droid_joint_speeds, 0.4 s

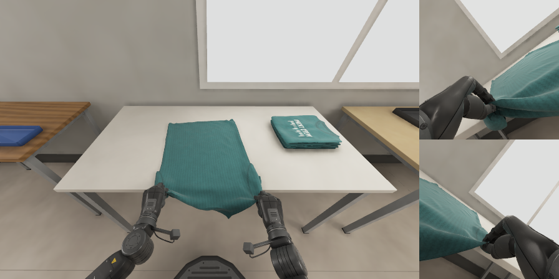R joints -34 6 -5 125 -34 -13 36, 351 -198 842, 68 0 -74, 74 0 68, 0, tips 16 40 125, 22 51 126, 4 49 125, -12 47 122, -28 49 109. L joints -17 34 -30 122 -58 -41 81, 386 192 838, 67 0 -74, -74 0 -67, 0, tips 15 -38 125, 21 -52 126, 4 -54 126, -13 -47 122, -28 -49 109. Torso joints 332. Base. Head 0 42. Camera 79 1 1430, 73 0 -68, 0 -100 0

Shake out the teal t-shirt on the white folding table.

[0.01, -0.04, 0.02, -0.08, -0.02, 0.07, 0.00, 1.00, 0.000, 0.000, 0.000, 0.000, 0.000, 0.000, 0.000, 0.000, 0.000, 0.000, 0.000, 0.000, 0.000, 0.000, 0.000, -0.02, -0.03, 0.01, -0.07, -0.08, 0.04, 0.07, 1.00, 0.000, 0.000, 0.000, 0.000, 0.000, 0.000, 0.000, 0.000, 0.000, 0.000, 0.000, 0.000, 0.000, 0.000, 0.000, 0.000, 0.000, 0.000, 0.000, 0.00, 0.00]
